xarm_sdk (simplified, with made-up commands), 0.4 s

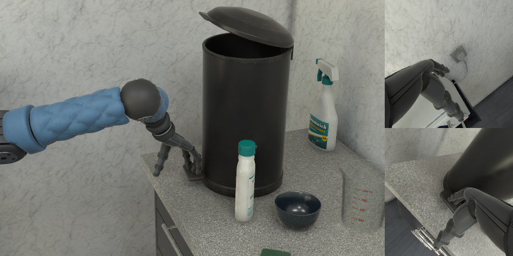R 272 -692 68, -5 12 -99, 33 -93 -13, 96, tips 17 -13 122, 29 106 123, 6 108 123, -18 107 121. L 495 -53 328, 0 0 -100, -100 0 0, 96, tips 17 13 122, 29 -106 123, 6 -107 125, -18 -107 121. Camera -1305 -377 958, 88 -21 -43, -23 -97 0
right.set_servo_cartesian([271.6, -692.1, 68.0, -172.8, 0.3, 19.6])
right.set_gripper_position(850)
right.move_thumb(16.8, -12.7, 121.9)
right.move_index(29.1, 106.0, 123.5)
right.move_middle(5.6, 107.8, 122.9)
right.move_ring(-18.0, 106.8, 121.1)
left.set_servo_cartesian([494.8, -53.0, 328.4, 179.9, 0.0, -89.8])
left.set_gripper_position(850)
left.move_thumb(16.9, 12.6, 122.0)
left.move_index(29.1, -106.0, 123.5)
left.move_middle(5.6, -106.9, 124.6)
left.move_ring(-18.0, -107.0, 121.0)

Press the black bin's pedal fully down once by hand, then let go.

right.set_servo_cartesian([270.9, -686.6, 39.1, -170.3, 0.2, 19.8])
right.move_middle(5.6, 106.7, 125.9)
left.set_servo_cartesian([495.5, -54.4, 328.1, 179.9, 0.0, -89.9])
